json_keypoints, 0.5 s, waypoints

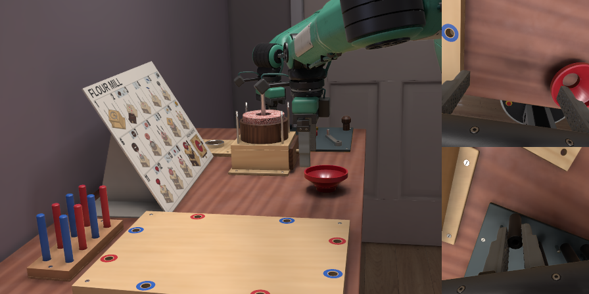R 584 -239 864, 0 0 -100, 53 -85 0, 16. L 428 248 925, 0 0 -100, -1 -100 0, 110. Base. Camera 317 1379 1253, 24 -93 -26, -97 -24 -6
{"right": {"points": [583.9, -238.8, 983.8, 574.0, -223.5, 863.8, 593.3, -254.2, 863.8]}, "left": {"points": [428.7, 248.3, 1045.3, 427.6, 183.3, 925.3, 429.0, 313.3, 925.3]}, "base": [0.0, 0.0, 0.000]}

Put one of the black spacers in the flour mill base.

{"right": {"points": [588.0, -221.6, 1100.8, 582.6, -213.1, 980.8, 593.2, -230.0, 980.8]}, "left": {"points": [428.6, 248.4, 1045.3, 427.5, 183.3, 925.3, 428.9, 313.3, 925.3]}, "base": [0.1, 0.0, 0.000]}
